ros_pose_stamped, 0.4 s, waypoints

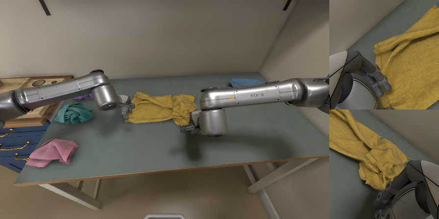R 507 -128 821, 3 0 -100, 100 0 3, 0, tips 17 40 132, 26 57 137, 6 55 135, -12 55 131. L 614 190 817, 1 0 -100, -100 1 -1, 27, tips 15 -29 134, 25 -72 136, 7 -72 135, -12 -72 131. Base. Head 0 46. Camera 136 1 1347, 69 0 -72, 0 -100 0
right_pose: {position: {x: 0.5074, y: -0.1278, z: 0.8211}, orientation: {x: 0.709, y: 0.706, z: 0.013, w: 0.009}}
right_gripper: {position: 0.0001}
right_thumb: {thumb_x: 0.0170, thumb_y: 0.0399, thumb_z: 0.1325}
right_index: {index_x: 0.0264, index_y: 0.0573, index_z: 0.1367}
right_middle: {middle_x: 0.0061, middle_y: 0.0551, middle_z: 0.1352}
right_ring: {ring_x: -0.0115, ring_y: 0.0550, ring_z: 0.1314}
left_pose: {position: {x: 0.6139, y: 0.1904, z: 0.8168}, orientation: {x: -0.704, y: 0.710, z: -0.005, w: 0.002}}
left_gripper: {position: 0.0268}
left_thumb: {thumb_x: 0.0150, thumb_y: -0.0290, thumb_z: 0.1339}
left_index: {index_x: 0.0251, index_y: -0.0723, index_z: 0.1358}
left_middle: {middle_x: 0.0066, middle_y: -0.0717, middle_z: 0.1350}
left_ring: {ring_x: -0.0117, ring_y: -0.0723, ring_z: 0.1311}
base: {forward: 0.0000, left: 0.0000, turn_left: 0.000}
head: {pan: 0.001, tilt: 0.801}

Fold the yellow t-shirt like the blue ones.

right_pose: {position: {x: 0.5075, y: -0.1278, z: 0.8211}, orientation: {x: 0.708, y: 0.706, z: 0.012, w: 0.009}}
right_gripper: {position: 0.0004}
right_thumb: {thumb_x: 0.0167, thumb_y: 0.0399, thumb_z: 0.1340}
right_index: {index_x: 0.0254, index_y: 0.0561, index_z: 0.1356}
right_ring: {ring_x: -0.0115, ring_y: 0.0551, ring_z: 0.1314}
left_pose: {position: {x: 0.6176, y: 0.1901, z: 0.8164}, orientation: {x: -0.704, y: 0.710, z: -0.009, w: 0.006}}
left_gripper: {position: 0.0362}
left_thumb: {thumb_x: 0.0138, thumb_y: -0.0237, thumb_z: 0.1342}
left_index: {index_x: 0.0251, index_y: -0.0784, index_z: 0.1355}
left_middle: {middle_x: 0.0066, middle_y: -0.0785, middle_z: 0.1356}
left_ring: {ring_x: -0.0117, ring_y: -0.0790, ring_z: 0.1312}
base: {forward: -0.0001, left: 0.0001, turn_left: 0.000}
